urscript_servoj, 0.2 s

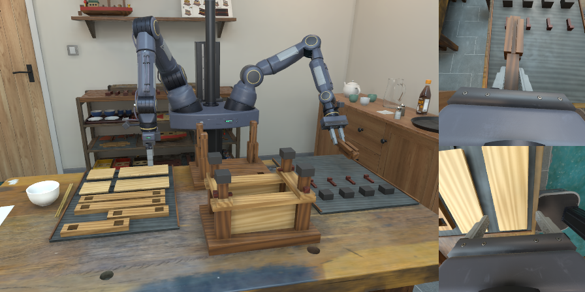R joints 6 43 -18 106 -15 26 84, 428 -321 77, 0 0 -100, -100 0 0, 103. L joints 84 44 41 104 -18 2 -55, 441 515 103, 65 0 -76, -5 -100 -4, 26. Torso joints 567. Base. Camera 1673 -254 562, -93 16 -34, 17 98 0
servoj([0.1095, 0.7540, -0.3155, 1.8559, -0.2643, 0.4504, 1.4691]) # right
rq_move(16) # right
servoj([1.4661, 0.7745, 0.7185, 1.8200, -0.3104, 0.0343, -0.9655]) # left
rq_move(195) # left
set_torso([0.567])
set_base([0.000, 0.000, 0.0000])

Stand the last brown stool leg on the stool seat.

servoj([1.1948, 0.5259, 0.5126, 1.8925, -0.2717, 0.1316, -0.8681]) # left
rq_move(254) # left
set_base([0.000, 0.000, 0.0002])
